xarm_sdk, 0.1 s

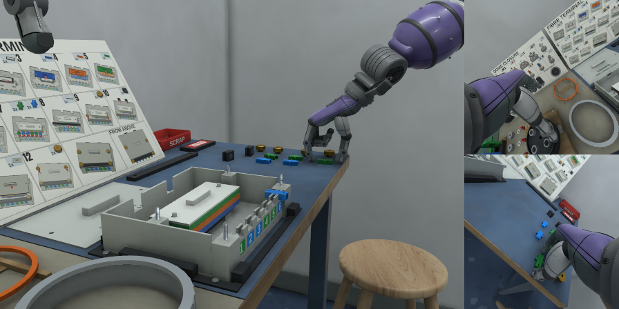R 336 -337 15, 0 0 -100, 98 18 0, 25, tips 15 19 124, 15 75 125, 7 44 74, -10 40 66. L 411 353 255, 0 0 -100, -100 0 0, 96, tips 15 12 123, 21 -106 124, 4 -106 125, -13 -107 122. Base. Camera 153 520 245, 41 -87 -25, -90 -43 -1
right.set_servo_cartesian([335.9, -336.7, 14.8, 180.0, 0.0, 100.4])
right.set_gripper_position(224)
right.move_thumb(15.2, 19.1, 124.2)
right.move_index(15.3, 74.9, 125.4)
right.move_middle(6.5, 43.9, 73.9)
right.move_ring(-10.0, 39.8, 65.7)
left.set_servo_cartesian([411.5, 352.9, 255.0, 180.0, 0.1, -90.0])
left.set_gripper_position(850)
left.move_thumb(15.0, 12.0, 123.1)
left.move_index(21.1, -105.7, 124.2)
left.move_middle(3.9, -106.2, 125.3)
left.move_ring(-12.6, -106.9, 121.5)
base.move(0.0, 0.0, 0.0)

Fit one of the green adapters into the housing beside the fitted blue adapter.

right.set_servo_cartesian([336.2, -336.8, 14.6, 180.0, 0.1, 100.4])
right.set_gripper_position(221)
right.move_index(15.3, 75.0, 125.5)
right.move_middle(6.5, 43.8, 73.3)
right.move_ring(-10.0, 39.9, 65.3)
base.move(-0.2, 0.1, 0.0)
